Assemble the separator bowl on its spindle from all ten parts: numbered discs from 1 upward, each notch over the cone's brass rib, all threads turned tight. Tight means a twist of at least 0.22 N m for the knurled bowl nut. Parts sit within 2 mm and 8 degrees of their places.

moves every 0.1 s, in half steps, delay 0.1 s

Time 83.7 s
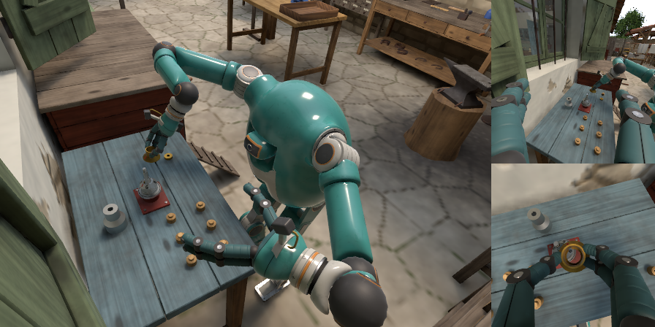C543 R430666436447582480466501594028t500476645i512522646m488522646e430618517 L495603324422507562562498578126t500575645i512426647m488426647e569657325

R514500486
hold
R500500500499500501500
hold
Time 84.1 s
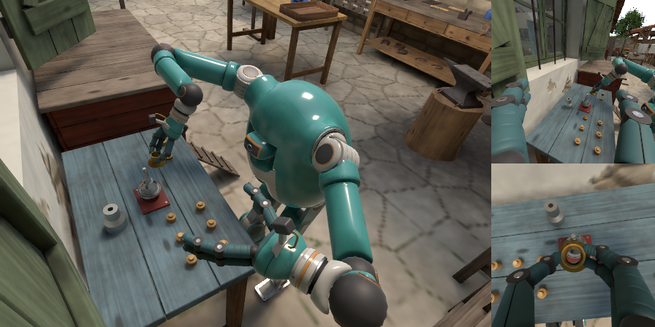C543 R434666432450583474457502590028t500476645i512522646m488522646e430618514 L495603325422507562562498578126t500575645i512426647m488426647e569657325

R499500501500500500500
hold
hold
hold
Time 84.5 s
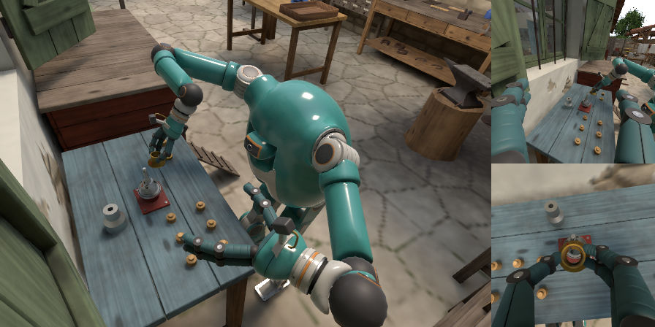C543 R433666432450582474456502590028t500476645i512522646m488522646e430618514 L495603325422507562562498578126t500575645i512426647m488426647e569657325

R494502497501500499500
R484502493503500497500
R472504486503500494500
R462506482504502493500
R460508483504502493500
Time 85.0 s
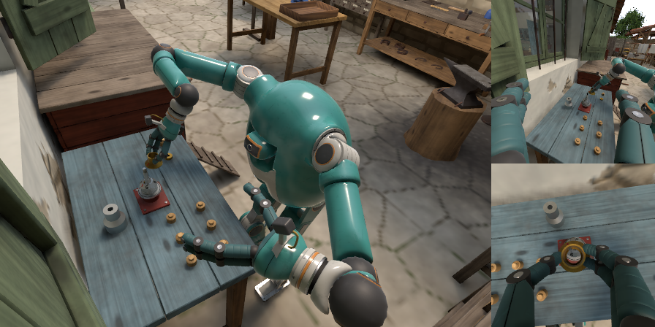C543 R429667430452584475457502590028t500476645i512522646m488522646e429619514 L495603325422507562562498578126t500575645i512426647m488426647e569657325

R469512486503500494500
R482526490
R493542496501500499500
R499552499
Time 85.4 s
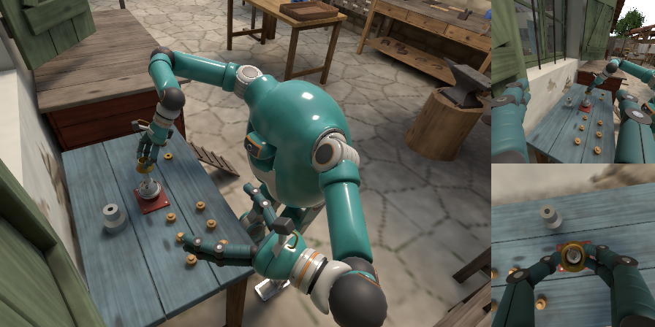C543 R424672428455586478457501590028t500476645i512522646m488522646e429623512 L495603325422507562562498578126t500575645i512426647m488426647e569657325

R500554500
R500548500
R500538500e499514499
R500528500
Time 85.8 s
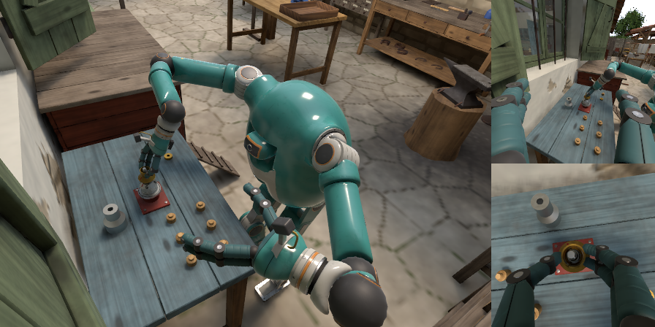C543 R423681428455587478457501590028t500476645i512522646m488522646e428627512 L495603325422507562562498578126t500575645i512426647m488426647e569657325

R500522500
R501518501
R500510500
R500504500
